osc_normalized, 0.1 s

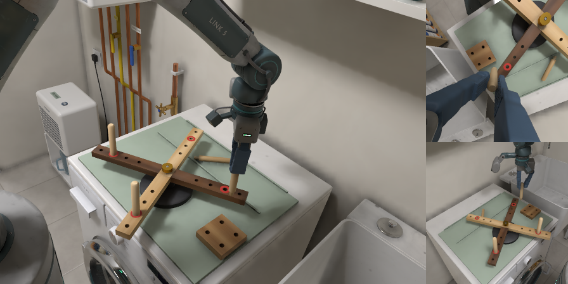R 527 -257 199, 0 0 -100, 81 59 0, 16. Camera -27 -540 716, 67 43 -60, 60 -79 10

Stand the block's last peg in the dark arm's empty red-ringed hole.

[0.045, 0.062, -0.023, 0.000, 0.000, 0.000, 1.00]
